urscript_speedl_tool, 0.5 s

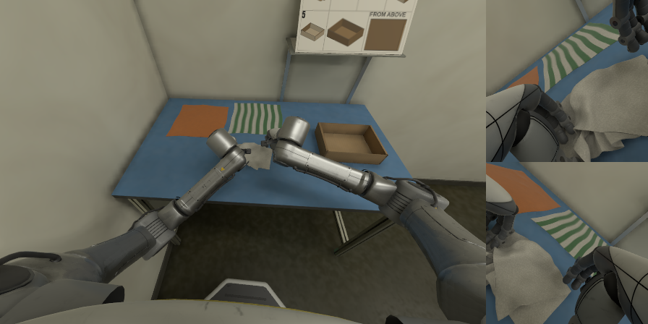R 119 551 515, 0 100 2, -13 -2 99, 70, tips 12 8 134, 25 94 135, 6 94 135, -11 94 132. L -50 598 526, 0 100 3, -3 3 -100, 28, tips 14 -23 134, 24 -69 135, 6 -64 136, -11 -55 131. Base. Head 5 50. Camera 1415, 0 77 64, 100 0 0

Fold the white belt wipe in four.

speedl(in_tool([0.000, 0.000, 0.000, 0.00, 0.00, 0.00]), a=5) # right
rq_move(83) # right
set_thumb([0.000, 0.000, 0.000]) # right
set_index([0.000, 0.000, 0.000]) # right
set_middle([0.000, 0.000, 0.000]) # right
set_ring([0.000, 0.000, 0.000]) # right
speedl(in_tool([0.000, -0.012, 0.000, 0.00, 0.00, 0.00]), a=5) # left
rq_move(217) # left
set_thumb([0.001, -0.016, -0.002]) # left
set_index([0.000, 0.004, -0.001]) # left
set_middle([0.000, 0.012, -0.001]) # left
set_ring([0.000, -0.011, 0.002]) # left
set_base([0.000, 0.000, 0.000])
set_head([0.00, 0.00])
